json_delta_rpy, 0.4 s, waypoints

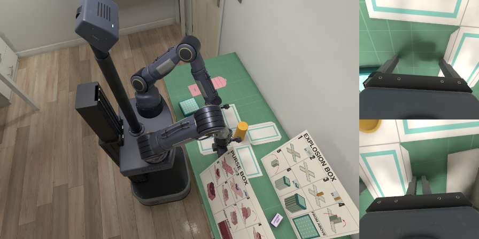R 403 -190 13, 0 -6 -100, 0 -100 6, 13. L 402 19 16, 0 5 -100, 0 -100 -5, 109. Base. Camera 172 -635 1154, 4 53 -85, 98 -17 -6

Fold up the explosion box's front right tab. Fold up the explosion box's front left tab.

{"right": {"position": {"x": -0.2, "y": 1.0, "z": -0.7}, "rotation": {"roll": 0.2, "pitch": 0.0, "yaw": 0.1}}, "left": {"position": {"x": -0.2, "y": -5.7, "z": 9.0}, "rotation": {"roll": -0.1, "pitch": -0.1, "yaw": -0.1}}, "base": {"forward": 0.1, "left": 0.0, "turn_left": 0.0}}
